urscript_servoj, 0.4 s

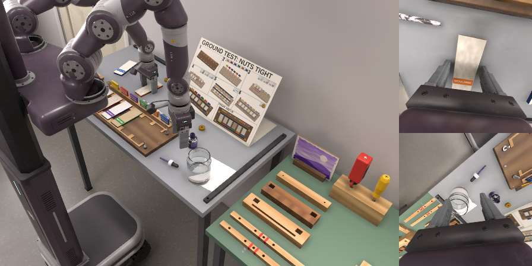R joints 51 39 4 134 1 4 -26, 242 -409 1003, 0 0 -100, 43 90 0, 66. L joints -15 65 36 52 0 27 12, 496 75 833, 0 0 -100, 4 100 0, 69. Torso joints 854. Base. Camera -353 -1056 1828, 54 50 -68, 70 -72 2
servoj([0.8819, 0.6757, 0.0649, 2.3391, 0.0121, 0.0625, -0.4535]) # right
rq_move(76) # right
servoj([-0.2550, 1.1324, 0.6265, 0.9040, -0.0025, 0.4766, 0.2130]) # left
rq_move(68) # left
set_torso([0.854])
set_base([0.000, 0.000, 0.0000])

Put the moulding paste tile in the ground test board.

servoj([0.8814, 0.6758, 0.0648, 2.3389, 0.0095, 0.0627, -0.4506]) # right
servoj([-0.2538, 1.1320, 0.6265, 0.9046, -0.0052, 0.4780, 0.2138]) # left
rq_move(207) # left
set_base([0.000, 0.000, -0.0005])
